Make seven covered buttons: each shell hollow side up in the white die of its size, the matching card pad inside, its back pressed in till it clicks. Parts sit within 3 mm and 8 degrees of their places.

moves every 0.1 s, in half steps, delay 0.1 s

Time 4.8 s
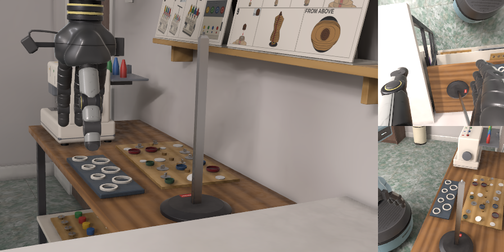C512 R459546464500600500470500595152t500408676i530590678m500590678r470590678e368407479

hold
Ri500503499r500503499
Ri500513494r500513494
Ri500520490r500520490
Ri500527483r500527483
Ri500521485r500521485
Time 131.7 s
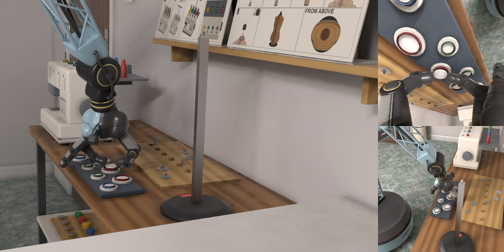C512 R455596572507594534402499522025t500473658i530620661m500521661r470619662e403443490

hold
R500502500m500499499r500502498
Rt500501500r500501499
R500500500t500499500m500501500r500501500
R500496500
R500490500t500498500m500501500
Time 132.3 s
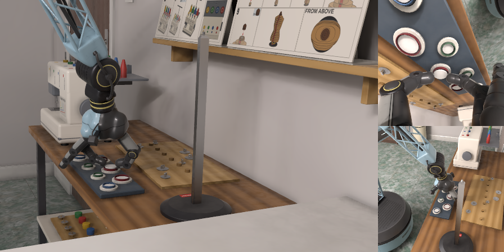C512 R455596572507594534402499522026t500473658i530620661m500522660r470618663e403443490

R501484499i500502498m500504500r500503497
R507476498499508504500t500499500i500503497m500503500r500504496
R517474499498518509500t500501500i500504497r500505496
R528480499496530510500t500501500i500503497
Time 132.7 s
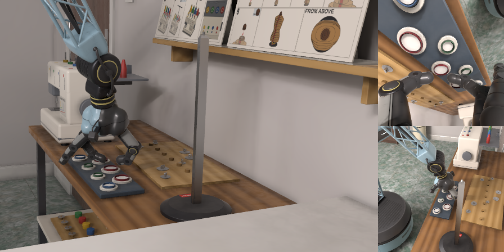C512 R456592571506594534403497526030t500472658i530622659m500525660r470621660e402440491

R537488495495540514500i500502498e502482545
R537494495494546516500e505486551
R537498495494548516500e507492552
R537500495492550515500e507494555
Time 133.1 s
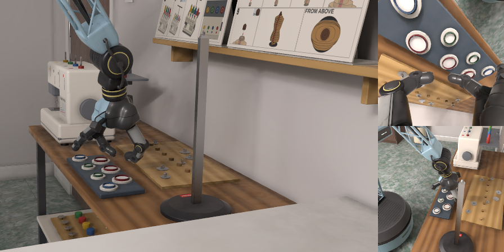C512 R464590570506596528419488558029t500473658i530624657m500525660r470624657e403437500

R534500498492550515500r500500499e506494556
R531502498494550513500e506496559
R531502496492550512500r500501499e504498558
R531502496492550512500e504500558
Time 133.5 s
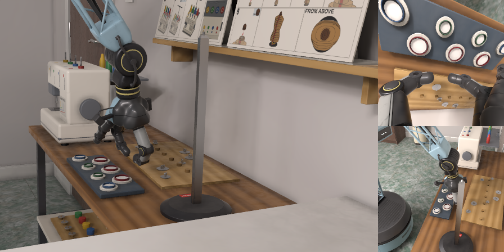C512 R471590570505597522445484582029t500473658i530624657m500525660r470624657e404437512

R531502496492550512500e504502558
R532502497492552509500e504504558
R532502497492552509500
R532502497492550509500
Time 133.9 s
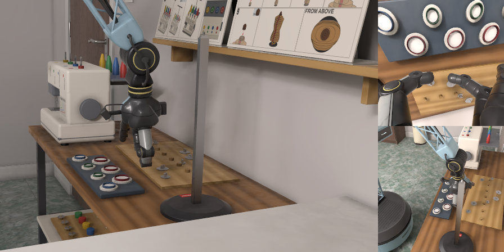C512 R478590569504599515482486597029t500473658i530624657m500525660r470625657e405438523

R534502496490550508500
R537502495490548505500
R537502495492544503500
R534502496494536503500
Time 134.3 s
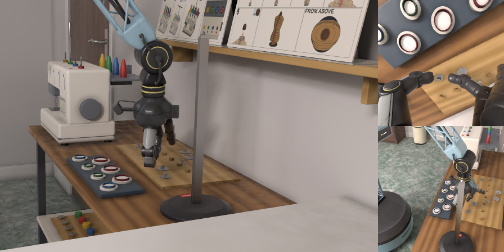C512 R485591568503600508520491598029t500473658i530624657m500525660r470625657e406442534

R530502497494528503500
R523500499496518502500
R515502498497508500500
R508502497
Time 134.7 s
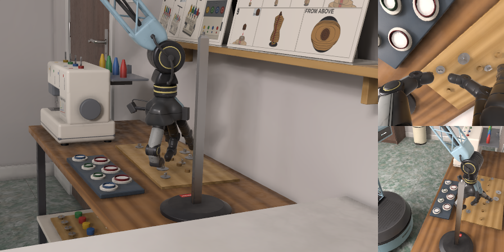C512 R491591567502600505538495592029t500473658i530624657m500525660r470625657e407446538

hold
R501498501501500499500
hold
hold
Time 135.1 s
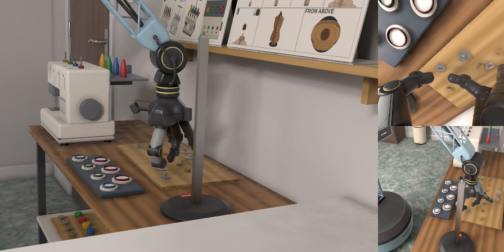C512 R492591567502600505538494592029t500473658i530624657m500525660r470625657e408446538

hold
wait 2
R499504499t500503500m500496500
R499508499t500505500m500495500
R499514501m500495500
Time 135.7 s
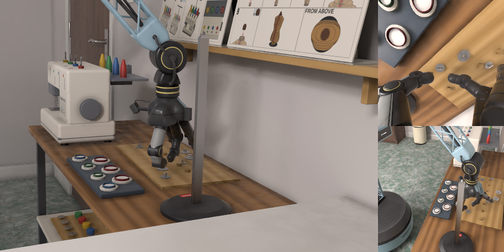C512 R492592567502600505538494592026t500474658i530624657m500523660r470625657e408446538

R499520501t500504500m500496500
R499524501t500503500
R500524500t500500499i500499501m500497499r500499501
R500518500t500499500i500501500m500499500r500500501
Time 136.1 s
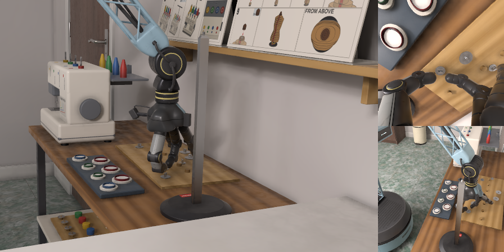C512 R491597567502600505538494592017t500478658i530624657m500518660r470625657e409449538

R499510501t500499500
Rt500502500m500501500
Rt500502500
Rr500501499
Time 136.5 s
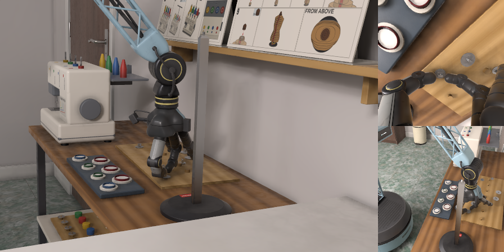C512 R491598568502600505538494592016t500479658i530625656m500518660r470624658e410450538

hold
R500500500t500501500m500498500r500501499
Rt500505500m500495500
hold
Rm500495500
Rt500504500m500495500
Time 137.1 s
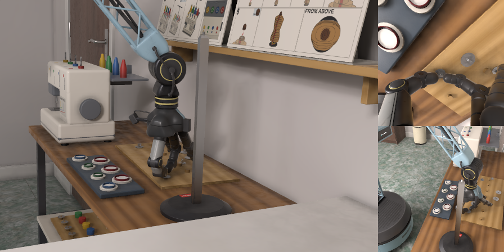C512 R491598568502600505538494592006t500484658i530625656m500513660r470623659e410450538

Rm500495500
Rt500499500m500499500
Rt500500499i500497503m500498498r500499500
Ri500495504r500498501
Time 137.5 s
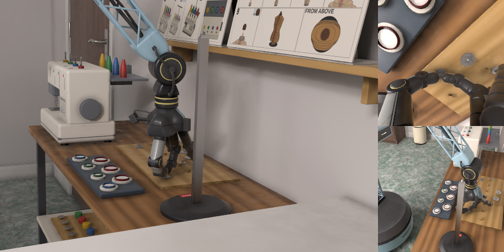C512 R491598568502600505538494592005t500484658i530624658m500512660r470620661e410450538

Rt500502499m500497499r500499501
Ri500497503r500501499
Ri500496503
hold
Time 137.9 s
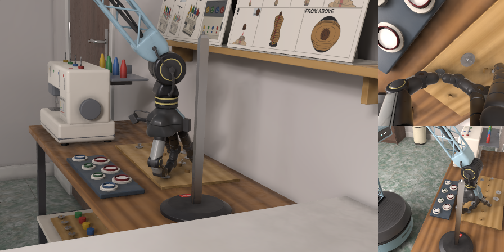C512 R491598568502600505538494592005t500484658i530619661m500512660r470619662e410450538

Rr500498501
R500492500i500498501r500497502
R499480499
R496462496
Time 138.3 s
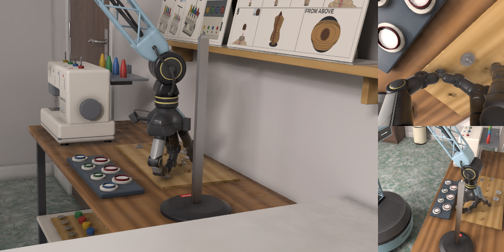C512 R491596567502600505538494592005t500484658i530615664m500512661r470617663e409449538

R489450488500502500500
R466452466500506500500
R441464446500508500500
R424482431500510500500
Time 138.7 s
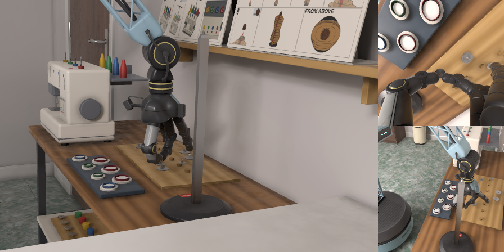C512 R482586559504600505542494591005t500484658i530615664m500512661r470617663e403437534

R420496427500512503500
R420504425500512503500
R426504430499508501500
R438502441499506501500
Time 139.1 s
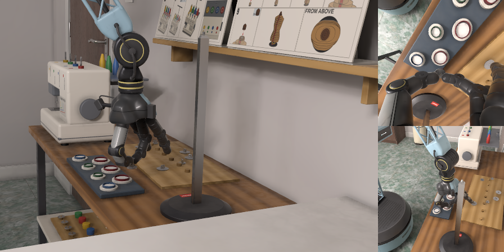C512 R466587543504600505549494587005t500484658i530615664m500512661r470617663e397426526

R451500456
R466500469501502501500
R479500481
R491500492499502501500
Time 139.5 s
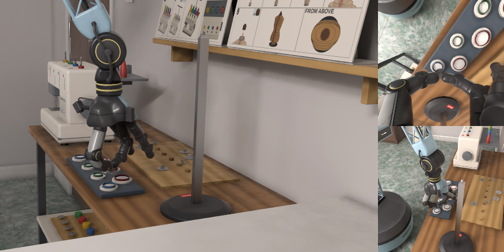C512 R459587537503600505550494586005t500484658i530615664m500512661r470617663e394422521

hold
hold
hold
hold
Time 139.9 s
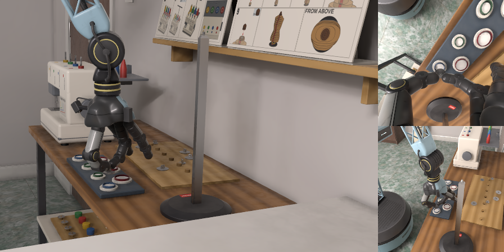C512 R459587537503600505551494586005t500484658i530615664m500512661r470617663e394422522

R500500500
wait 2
R500504500
R500508500
R500516500
R500522500
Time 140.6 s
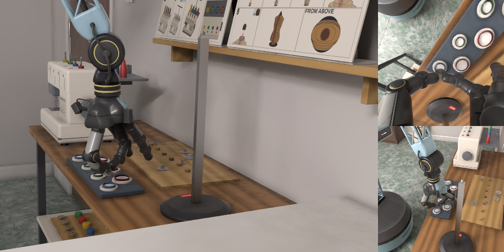C512 R459588537503600505551495586005t500484658i530615664m500512661r470617663e395424522

R499524501
R499522501
R500518500
R500512500
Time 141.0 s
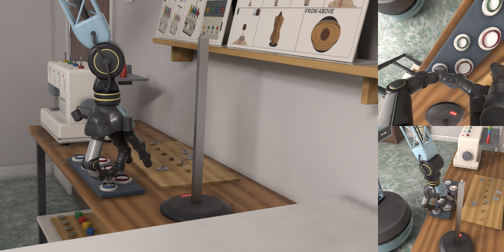C512 R459594537503600505551495586005t500484658i530615664m500512661r470617663e397427522

R500510500
R500510500
R500514500
R500518500
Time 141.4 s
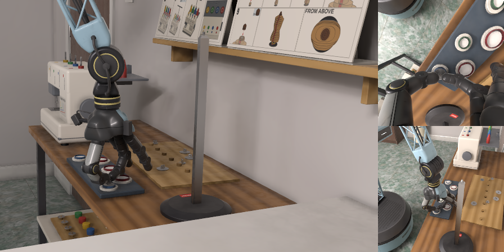C512 R459595537503600505551494586005t500484658i530615664m500512660r470617663e398428522

hold
hold
hold
hold
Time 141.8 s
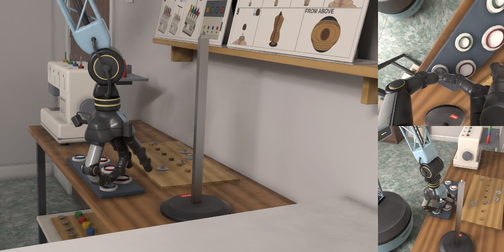C512 R459595537503600505551494586005t500483657i530615664m500512659r470617663e398428522

R497508500t500501500m500498500
R497504500t500500499m500499500
R499502499t500499500m500501500
hold
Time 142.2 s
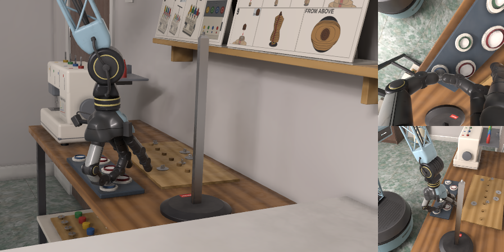C512 R459595537503600505551494586006t500483657i530615664m500512659r470617663e398428522

R500500500t500498500m500502500
Rt500498500
R500498500t500497500m500504500
R500496500i500504497m500504501r500504497
R500488500t500499501i500507495r500506496
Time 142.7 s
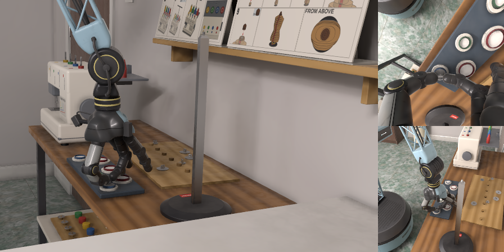C512 R459595537503600505551495586011t500481657i530615664m500515659r470617663e398428522

R500482503t500499501i500507495m500502501r500506495
R508476515500502500500i500505496r500504497
R520474532500506500500i500503498r500503498
R535480553499512501500
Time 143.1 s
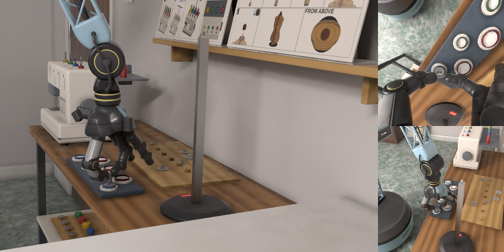C512 R460591540503600505552494585015t500479658i530623659m500517660r470624658e396425524

R546492571497516503500
R552502585497522503500r500501499
R555504588497526503500
R555504591497528503500
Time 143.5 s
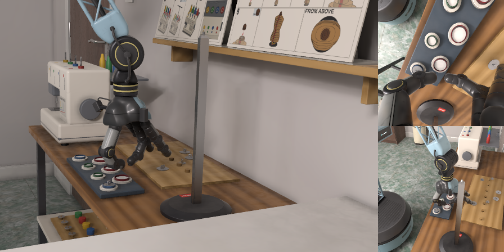C512 R472589558501600503566497575015t500479658i530624657m500518660r470623659e399432539

R557506589497526500500
R554506587497524500500
R549504580497520500500e509548568
R543502566499514499500e507542555
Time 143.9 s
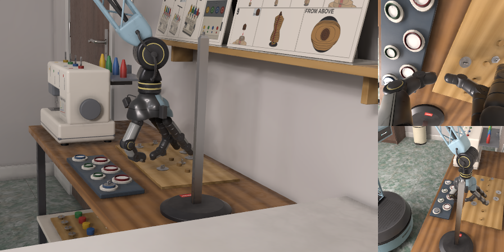C512 R483590577500600500578500562015t500479658i530624657m500518660r470623659e402442554

R532502554499510499500
R521502533
R512502519
R506500508501500499500
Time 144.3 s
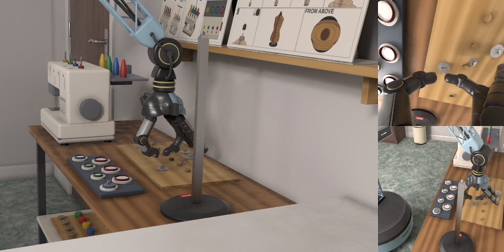C512 R488591585500600500581500558015t500479658i530624657m500518660r470623659e403448560

hold
hold
hold
hold
hold
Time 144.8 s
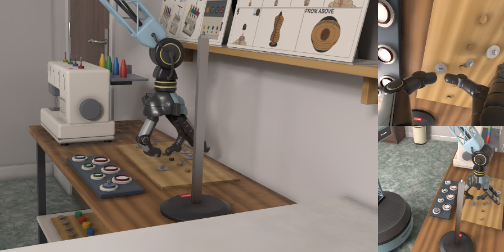C512 R489591586500600500581500558015t500479658i530624657m500518660r470623659e403448560

hold
R500506500
R500514500
R500526500
R500530500
R500526500
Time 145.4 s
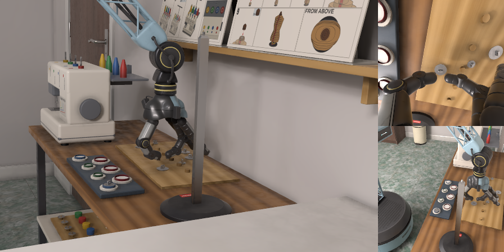C512 R489596586500600500581500558015t500479658i530624657m500518660r470623659e404452561

R500518500
hold
R499502499
hold
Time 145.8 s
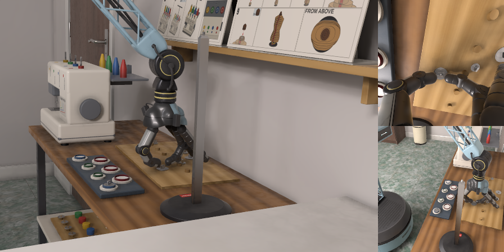C512 R489598586500600500581500558015t500479658i530624657m500518660r470623659e405453561

hold
Rt500502500m500499500
Rt500505500m500495500
Rt500505500
Rt500505500m500495500
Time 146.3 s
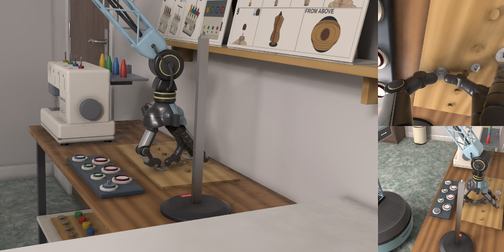C512 R489598585500600500581500558007t500483658i530624657m500513660r470623659e405453561

Rt500504500m500495500
Rt500504500m500495500
Rt500500499i500499501m500498499r500501499
Ri500497502r500499501
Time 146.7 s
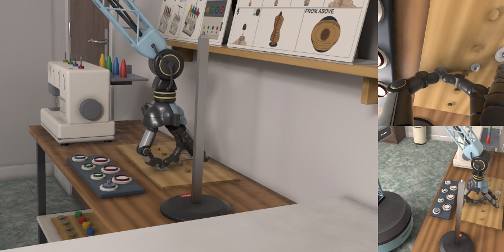C512 R489598585501600500581499558004t500484659i530624657m500512661r470623659e405453561

R500502500i500497503r500498501
Ri500496503r500498501
Ri500495504m500499499r500499501
Ri500496503r500496503
